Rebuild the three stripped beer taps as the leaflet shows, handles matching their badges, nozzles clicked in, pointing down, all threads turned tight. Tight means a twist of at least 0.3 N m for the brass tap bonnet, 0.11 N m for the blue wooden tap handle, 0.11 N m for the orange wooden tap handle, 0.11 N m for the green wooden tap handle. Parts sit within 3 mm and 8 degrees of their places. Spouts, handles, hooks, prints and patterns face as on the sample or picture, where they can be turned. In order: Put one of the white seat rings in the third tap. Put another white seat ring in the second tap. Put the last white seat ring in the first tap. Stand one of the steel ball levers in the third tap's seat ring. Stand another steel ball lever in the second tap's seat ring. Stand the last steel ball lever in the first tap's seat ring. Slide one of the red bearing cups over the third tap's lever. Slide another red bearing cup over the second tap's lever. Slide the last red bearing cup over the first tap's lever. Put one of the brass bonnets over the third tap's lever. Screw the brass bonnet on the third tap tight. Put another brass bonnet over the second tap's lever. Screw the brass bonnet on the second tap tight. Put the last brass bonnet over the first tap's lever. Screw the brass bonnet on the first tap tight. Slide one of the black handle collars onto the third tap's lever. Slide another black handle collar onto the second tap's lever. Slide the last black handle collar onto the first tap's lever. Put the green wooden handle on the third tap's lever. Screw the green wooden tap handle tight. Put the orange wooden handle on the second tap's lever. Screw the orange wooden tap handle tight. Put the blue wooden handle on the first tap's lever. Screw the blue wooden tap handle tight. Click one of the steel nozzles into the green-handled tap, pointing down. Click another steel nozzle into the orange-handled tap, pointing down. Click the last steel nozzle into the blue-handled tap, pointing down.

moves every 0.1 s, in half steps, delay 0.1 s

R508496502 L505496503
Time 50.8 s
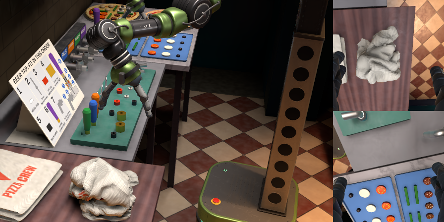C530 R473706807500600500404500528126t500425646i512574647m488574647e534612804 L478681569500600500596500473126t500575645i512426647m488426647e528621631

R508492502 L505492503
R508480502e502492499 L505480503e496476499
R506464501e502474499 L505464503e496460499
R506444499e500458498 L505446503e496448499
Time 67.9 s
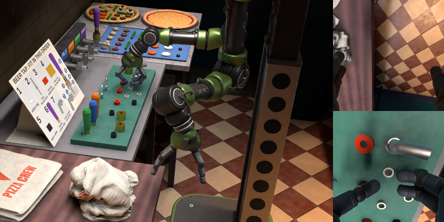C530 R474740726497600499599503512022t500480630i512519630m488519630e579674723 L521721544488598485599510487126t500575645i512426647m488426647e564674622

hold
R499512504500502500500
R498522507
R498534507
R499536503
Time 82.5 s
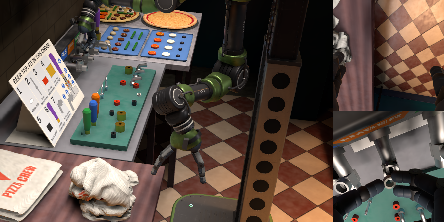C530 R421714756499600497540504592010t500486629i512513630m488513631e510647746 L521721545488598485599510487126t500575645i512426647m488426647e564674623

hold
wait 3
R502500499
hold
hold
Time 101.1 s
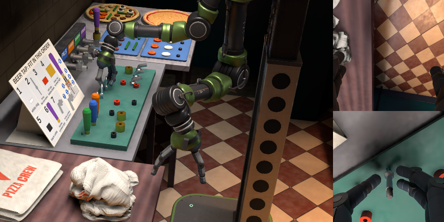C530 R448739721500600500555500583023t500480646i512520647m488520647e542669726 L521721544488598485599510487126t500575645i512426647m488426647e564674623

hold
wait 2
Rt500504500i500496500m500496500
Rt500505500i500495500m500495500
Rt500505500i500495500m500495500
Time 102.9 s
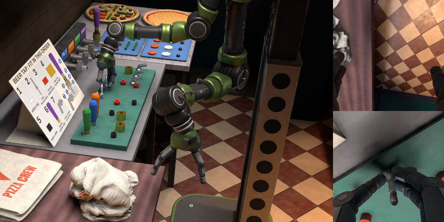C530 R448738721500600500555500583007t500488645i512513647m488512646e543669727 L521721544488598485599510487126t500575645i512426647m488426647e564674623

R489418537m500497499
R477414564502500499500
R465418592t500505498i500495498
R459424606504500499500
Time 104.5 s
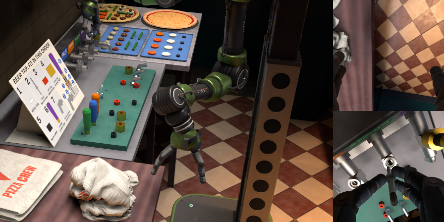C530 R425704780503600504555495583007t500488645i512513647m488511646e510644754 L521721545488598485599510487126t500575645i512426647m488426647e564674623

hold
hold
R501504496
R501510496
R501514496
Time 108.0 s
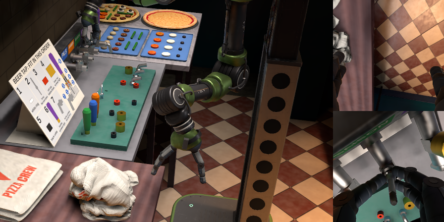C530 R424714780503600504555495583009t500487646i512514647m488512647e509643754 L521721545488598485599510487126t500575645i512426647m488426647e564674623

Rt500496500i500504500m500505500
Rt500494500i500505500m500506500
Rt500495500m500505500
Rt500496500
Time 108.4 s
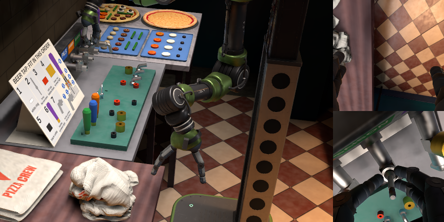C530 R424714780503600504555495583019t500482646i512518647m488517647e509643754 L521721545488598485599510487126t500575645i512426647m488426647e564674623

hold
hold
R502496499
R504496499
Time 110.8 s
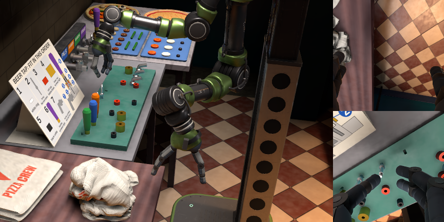C530 R445720706500600501555499583023t500479646i512520647m488520647e541669722 L521722544488598485599510487126t500575645i512426647m488426647e564674623

R503508484
hold
hold
hold
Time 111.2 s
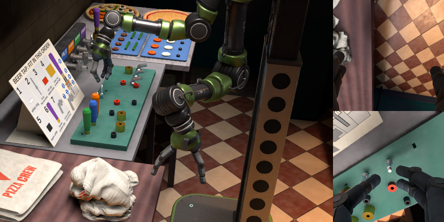C530 R445722703500600500555500583023t500479646i512520647m488520647e541669722 L521721544488598485599510487126t500575645i512426647m488426647e564674623

hold
hold
hold
R501498504
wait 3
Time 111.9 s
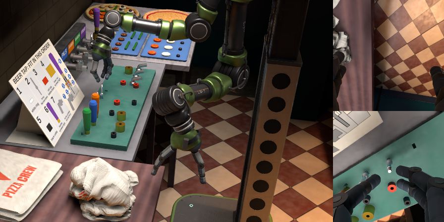C530 R445722703500600500555500583023t500479646i512520647m488520647e541669722 L521721544488598485599510487126t500575645i512426647m488426647e564674623

R503512501
R503528501501498502500
R503548501
R503560501
R503562501500500500500
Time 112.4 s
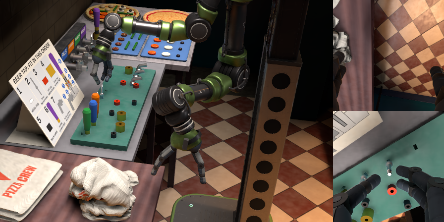C530 R445727703500600500554500584023t500479646i512520647m488520647e541669722 L521721544488598485599510487126t500575645i512426647m488426647e564674623

R503560501
R503550501
R503542501
R502528499
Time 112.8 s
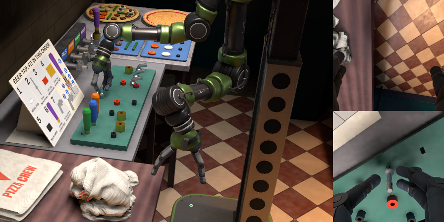C530 R445737703500600500555500584023t500479646i512520647m488520647e540668722 L521721544488598485599510487126t500575645i512426647m488426647e564674623

R502518499
R502508499
hold
R503500501
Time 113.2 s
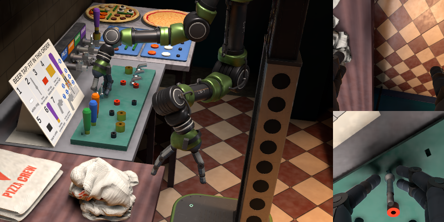C530 R445740703500600500555500584023t500479646i512520647m488520647e540668722 L521721544488598485599510487126t500575645i512426647m488426647e564674623

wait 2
Rt500505500i500494500m500495500
hold
Rt500505500i500494500m500495500
Rt500506500i500494500m500494500
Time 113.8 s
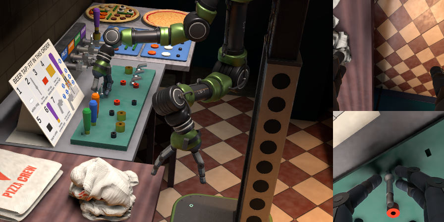C530 R445741703500600500555500584016t500483646i512516647m488516647e540668722 L521721544488598485599510487126t500575645i512426647m488426647e564674623

Rt500505500i500494500m500495500
Rt500506500i500494500m500494500
Rt500500499i500499499m500497499
Rt500504498i500496498
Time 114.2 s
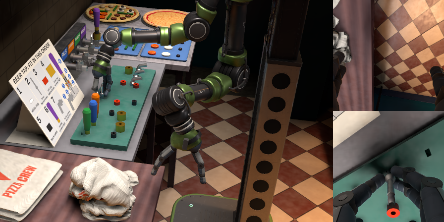C530 R445740703500600500555500584008t500487646i512512648m488512647e540668722 L521721544488598485599510487126t500575645i512426647m488426647e564674623

Rt500507497i500494497m500496498
Rt500507498i500495498m500497499
R503492501t500505499i500496499m500498499
R503480501
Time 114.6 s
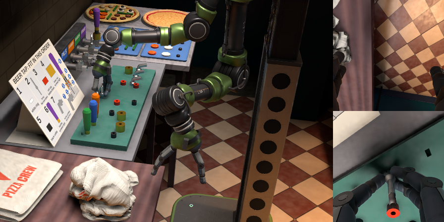C530 R445741703500600500555500584007t500487646i512512647m488511647e540668722 L521722544488598485599510487126t500575645i512426647m488426647e564674623

R501460502t500504498
R499440504i500495498m500497499
R492424520
R482416542502500499500
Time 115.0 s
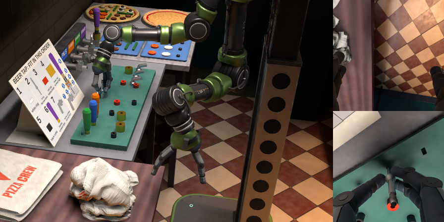C530 R445734704500600500555500584007t500487645i512512647m488512647e541669722 L521721544488598485599510487126t500575645i512426647m488426647e564674623

R472416568m500496499
R462420588t500505498i500495498m500496498
R457428600501500497500
R453434608503500497500
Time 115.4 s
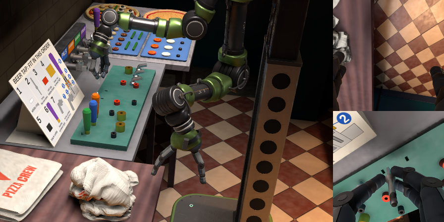C530 R440720715500600501555499584007t500487645i512512647m488511647e534666726 L521722544488598485599510487126t500575645i512426647m488426647e564674623

R452442610
R451446613504500499500
R451452613504500499500
R453456612504500499500
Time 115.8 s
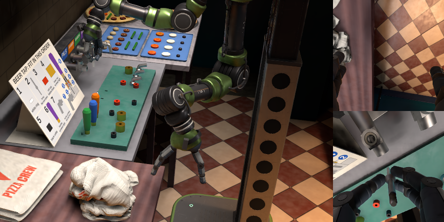C530 R431710734501600503555497584007t500487645i512512647m488511646e523660733 L521721544488598485599510487126t500575645i512426647m488426647e564674623

R456464603504500499500
R462472588
R472482568
R481492546502500499500
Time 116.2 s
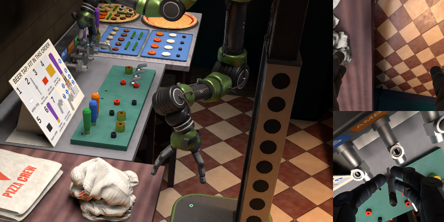C530 R423704752502600504555495584007t500487645i512512647m488511646e514652741 L521721545488598485599510487126t500575645i512426647m488426647e564674623

R492498526
R497500511
hold
hold
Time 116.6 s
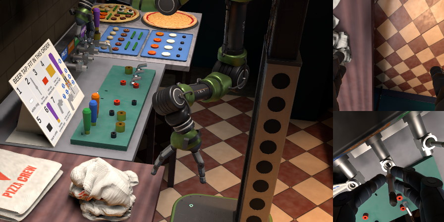C530 R421704756503600505555495584007t500487645i512512647m488511646e512650742 L521721545488598485599510487126t500575645i512426647m488426647e564674623

hold
hold
hold
R501498497
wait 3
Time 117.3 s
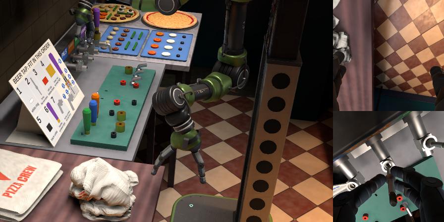C530 R421704756502600505555495584007t500487645i512512647m488511646e512650742 L521721545488598485599510487126t500575645i512426647m488426647e564674623

R502504499501500502500
R502510499
R504514499i500494497
R504514499501500502500
R504512499
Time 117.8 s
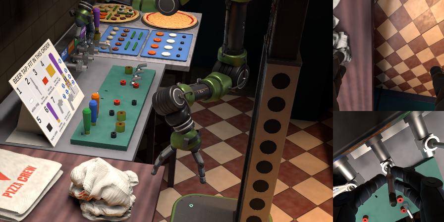C530 R421706756502600505555495584007t500487645i512511647m488511646e512650742 L521721545488598485599510487126t500575645i512426647m488426647e564674623

R502510499
hold
hold
hold
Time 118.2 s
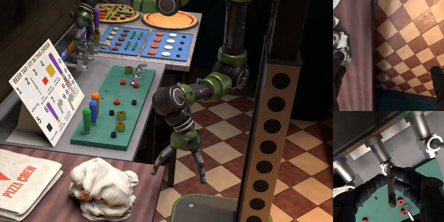C530 R421708756501600505555495584007t500487645i512511646m488511646e513650742 L521721545488598485599510487126t500575645i512426647m488426647e564674623

hold
R504498501
R504504501
R504512501
R503518501
R502522499
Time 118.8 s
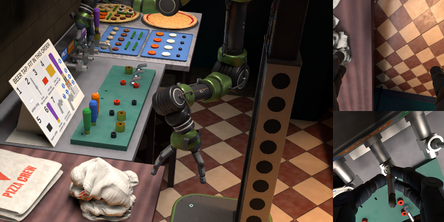C530 R421710756501600505555495584007t500487645i512511646m488511646e513650742 L521721545488598485599510487126t500575645i512426647m488426647e564674623

R502522499
R502520499
R502514499
R502508499
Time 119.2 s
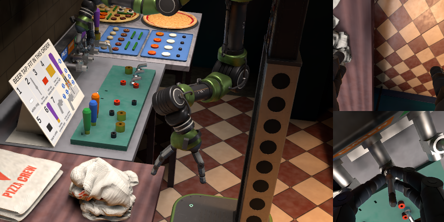C530 R421713756501600505555495584007t500487645i512511646m488511646e513650742 L521721545488598485599510487126t500575645i512426647m488426647e564674623

hold
R502500499
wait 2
Rt500503499i500497499m500498499
R503498501t500501500i500499500m500499500
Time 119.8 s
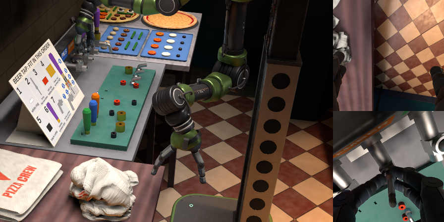C530 R421714756501600505555495584007t500487645i512511646m488511646e512650742 L521721545488598485599510487126t500575645i512426647m488426647e564674623

Rt500498500i500502500m500502500
Rt500497500i500503500m500503500
Rt500496500i500504500m500504500
Rt500494500i500507500m500506500
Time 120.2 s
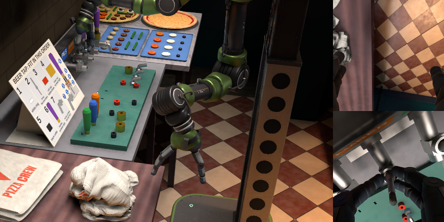C530 R421714756501600505555495584013t500484645i512514647m488514646e512650742 L521721545488598485599510487126t500575645i512426647m488426647e564674623

hold
Ri500504500m500504500
hold
hold
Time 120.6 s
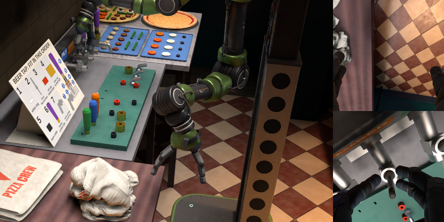C530 R421714756501600505555495584023t500480645i512519647m488519646e512650742 L521721545488598485599510487126t500575645i512426647m488426647e564674623

hold
R502496499
R506492498
R514484498
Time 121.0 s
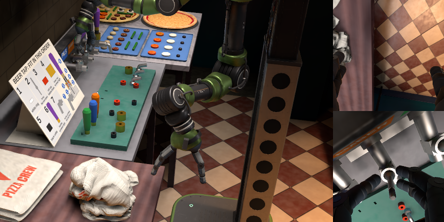C530 R421714756501600505555495584023t500479646i512520647m488519646e513650742 L521721545488598485599510487126t500575645i512426647m488426647e564674623

R525478492
R532474483
R536476463
R540484434
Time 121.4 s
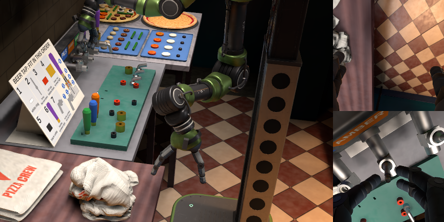C530 R425710754501600505555495584023t500479645i512520647m488519646e518655740 L521721545488598485599510487126t500575645i512426647m488426647e564674623

R541492407498500501500
R540500390
R537506381496500499500
R534510377
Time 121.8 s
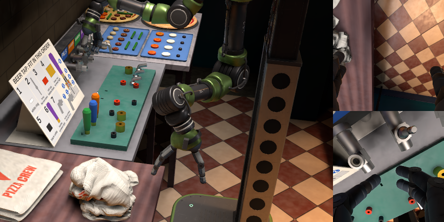C530 R432709736501600505555496584023t500479645i512520647m488519646e526661732 L521721545488598485599510487126t500575645i512426647m488426647e564674623

R532514378496500499500
R530518379
R530520379496500501500
R527522377
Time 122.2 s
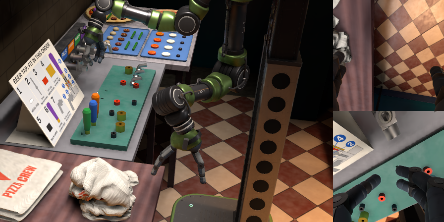C530 R437712715501600503555497584023t500479646i512520647m488519646e532665725 L521721544488598485599510487126t500575645i512426647m488426647e564674623

R526526380496500501500
R525528384
R523528398496500501500
R520528413
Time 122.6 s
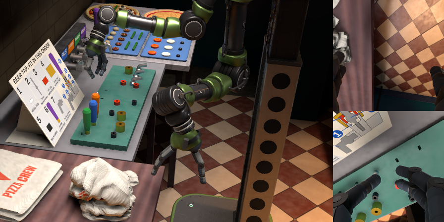C530 R441717695501600502555498584023t500479646i512520647m488519646e536667719 L521722544488598485599510487126t500575645i512426647m488426647e564674623

R513524437
R508522461
R506514479
hold
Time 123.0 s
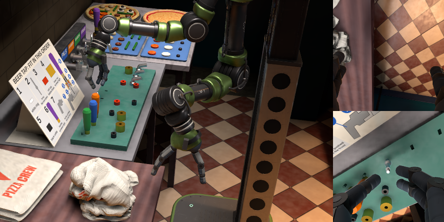C530 R442721686500600501555499584023t500479646i512520647m488519646e537667716 L521722544488598485599510487126t500575645i512426647m488426647e564674623

hold
R503500501
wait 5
R501498504
hold
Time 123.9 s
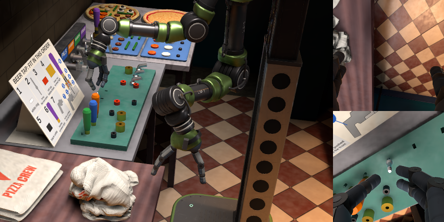C530 R442722685500600501555499584023t500479646i512520647m488519646e537667716 L521722544488598485599510487126t500575645i512426647m488426647e564674623

hold
hold
R503512501
R504528501
R504548501
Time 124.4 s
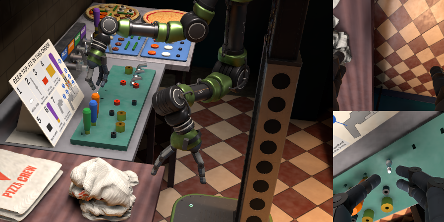C530 R442723686500600501555499584023t500479646i512520647m488519646e537667716 L521722544488598485599510487126t500575645i512426647m488426647e564674623

R503558501
R503562501
R503560501
R503550501
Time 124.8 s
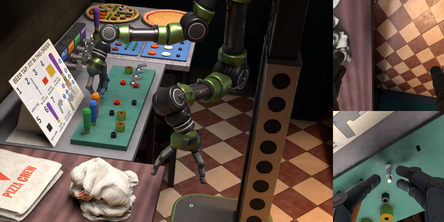C530 R443733686500600501555499584023t500479646i512520647m488519646e536667716 L521722544488598485599510487126t500575645i512426647m488426647e564674623

R503540501
R503528501
R503518501
hold
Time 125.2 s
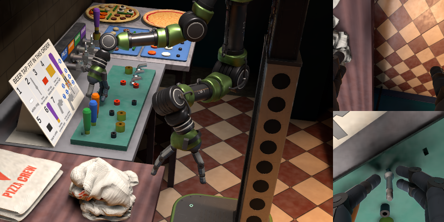C530 R443740686500600501555499584023t500479646i512520647m488519646e535666716 L521722544488598485599510487126t500575645i512426647m488426647e564674623

hold
R503500501
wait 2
Rt500505500i500494500m500495500
hold
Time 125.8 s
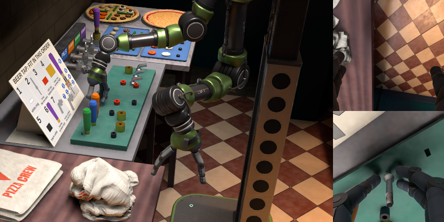C530 R443741686500600501555499584022t500480646i512519647m488519646e535666716 L521722544488598485599510487126t500575645i512426647m488426647e564674623

Rt500505500
Rt500505500i500494500m500495500
Rt500505500i500494500m500495500
Rt500505500i500494500m500495500
